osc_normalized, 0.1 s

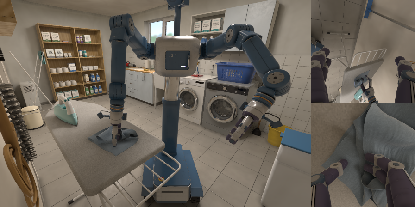R 569 -332 901, 7 -11 -99, -99 -16 -5, 32, tips 0 -40 146, 12 11 147, -12 8 145. L 729 128 1012, 20 -57 -79, 75 -43 50, 126, tips 0 75 145, 12 -74 147, -12 -74 147. Camera 1152 -136 1296, -94 -1 -34, -1 100 0

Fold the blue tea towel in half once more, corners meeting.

[-0.025, -0.024, -0.001, 0.008, -0.007, -0.005, 0.45, 0.000, 0.000, 0.000, 0.000, 0.000, 0.000, 0.000, 0.000, 0.000, 0.000, 0.000, 0.000, 0.000, 0.000, 0.000, -1.00, 0.000, 0.000, 0.000, 0.000, 0.000, 0.000, 0.000, 0.000, 0.000]
